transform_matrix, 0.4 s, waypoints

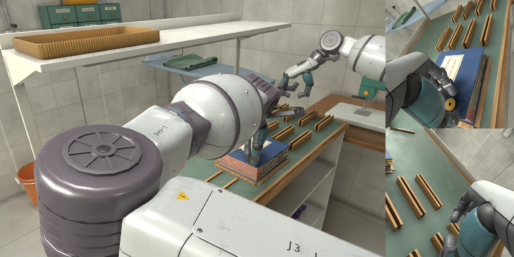R 927 -433 126, 1 0 -100, 75 66 1, 14, tips 24 34 133, 26 82 135, 9 54 93. L 734 -10 88, 0 0 -100, -79 62 0, 29, tips 22 -32 153, 34 -82 155, 9 -82 154. Base. Camera 236 527 519, 76 -49 -43, -55 -83 -2
right matrix: -0.664 0.747 0.006 0.927 0.747 0.664 0.001 -0.433 -0.003 0.005 -1.000 0.126; gripper: 0.014; thumb: 0.024 0.034 0.133; index: 0.026 0.082 0.135; middle: 0.009 0.054 0.093
left matrix: -0.617 -0.787 -0.001 0.734 -0.787 0.617 0.004 -0.010 -0.003 0.004 -1.000 0.088; gripper: 0.029; thumb: 0.022 -0.032 0.153; index: 0.034 -0.082 0.155; middle: 0.009 -0.082 0.154
base: 0.000 0.000 0.000

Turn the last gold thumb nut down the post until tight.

right matrix: -0.664 0.747 0.005 0.928 0.747 0.664 0.001 -0.432 -0.003 0.004 -1.000 0.125; thumb: 0.025 0.034 0.133
left matrix: 0.061 -0.998 0.003 0.734 -0.998 -0.061 0.002 -0.010 -0.002 -0.003 -1.000 0.088; thumb: 0.021 -0.033 0.153; index: 0.034 -0.083 0.155
